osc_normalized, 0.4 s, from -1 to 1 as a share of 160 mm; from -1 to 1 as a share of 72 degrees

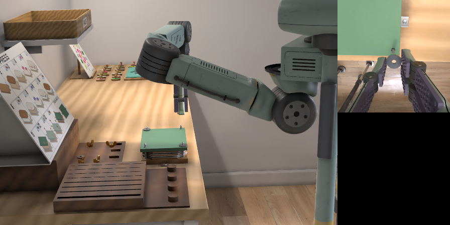R 635 -203 117, 0 0 -100, 47 -88 0, 22. Base. Camera -134 1379 587, 44 -86 -27, -89 -45 -3

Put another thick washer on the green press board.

[-0.001, 0.006, -0.090, -0.002, -0.003, -0.003, 0.68, 0.000, 0.000, 0.000]
